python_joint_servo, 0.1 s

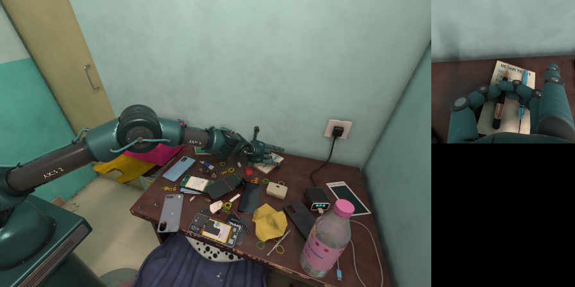R joints 49 69 56 -19 8 57, 710 -621 25, 70 -30 -64, -19 -95 24, 1, tips 0 -13 129, 35 84 143, 12 0 129, -12 12 132, -35 78 145. Camera -33 -712 621, 74 34 -58, 38 -92 -5
arm.servo_j([0.851, 1.201, 0.976, -0.339, 0.136, 0.999])
arm.gripper.move(0.001)
arm.move_thumb(0.000, -0.013, 0.129)
arm.move_index(0.035, 0.084, 0.143)
arm.move_middle(0.012, 0.000, 0.129)
arm.move_ring(-0.012, 0.012, 0.132)
arm.move_little(-0.035, 0.078, 0.145)

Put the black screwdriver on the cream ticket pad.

arm.servo_j([0.851, 1.209, 0.974, -0.339, 0.131, 0.997])
arm.gripper.move(0.000)
arm.move_thumb(0.000, -0.010, 0.127)
arm.move_index(0.035, 0.093, 0.137)
arm.move_middle(0.012, 0.002, 0.130)
arm.move_ring(-0.012, 0.007, 0.129)
arm.move_little(-0.035, 0.085, 0.141)
